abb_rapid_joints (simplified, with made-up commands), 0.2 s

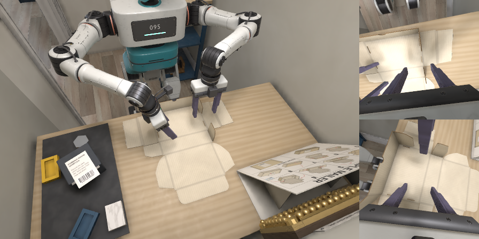R joints 100 25 -97 74 -66 73 -50, 557 -49 66, 3 38 -92, 99 9 7, 80. L joints 106 25 -95 83 -83 89 -123, 540 113 100, 15 0 -99, 1 100 0, 79. Torso joints 228. Base. Camera 938 -168 751, -50 21 -84, 31 95 6
T_ROB_R: MoveAbsJ [100.0,25.4,-96.7,73.7,-66.4,72.8,-50.5], v10, fine, tool0;
T_ROB_R: g_MoveTo 80.1;
T_ROB_L: MoveAbsJ [106.5,25.3,-95.2,83.5,-82.6,89.1,-122.9], v10, fine, tool0;
T_ROB_L: g_MoveTo 78.8;
Set_torso [227.7];
Set_base [0.0,0.0,0.0];

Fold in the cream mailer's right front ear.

T_ROB_R: MoveAbsJ [102.7,28.1,-96.1,78.7,-68.7,75.1,-58.2], v150, fine, tool0;
T_ROB_R: g_MoveTo 40.1;
T_ROB_L: MoveAbsJ [104.8,25.8,-96.6,84.8,-83.5,86.9,-122.1], v150, fine, tool0;
T_ROB_L: g_MoveTo 118.8;
Set_torso [229.0];
